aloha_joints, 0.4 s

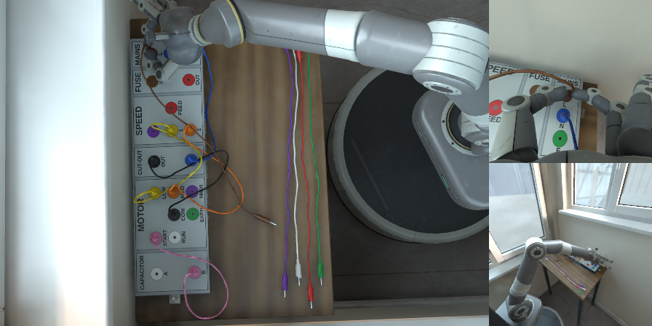R joints 29 24 -15 98 41 24 19, 646 -446 75, 62 -33 -71, -31 -94 16, 5, tips 0 -17 158, 30 121 160, 0 12 160, -30 122 160. Torso joints 506. Base. Camera 614 12 1373, -4 -11 -99, -90 43 -1
[0.507, 0.415, -0.258, 1.712, 0.718, 0.410, 0.336, 0.04, 0.000, -0.017, 0.158, 0.030, 0.121, 0.160, 0.000, 0.012, 0.160, -0.030, 0.122, 0.160, 0.506, 0.000, 0.000, 0.000]

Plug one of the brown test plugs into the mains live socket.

[0.508, 0.416, -0.257, 1.712, 0.720, 0.409, 0.334, 0.00, 0.000, 0.007, 0.142, 0.030, 0.110, 0.169, 0.000, -0.020, 0.135, -0.030, 0.110, 0.168, 0.506, 0.000, 0.000, 0.000]
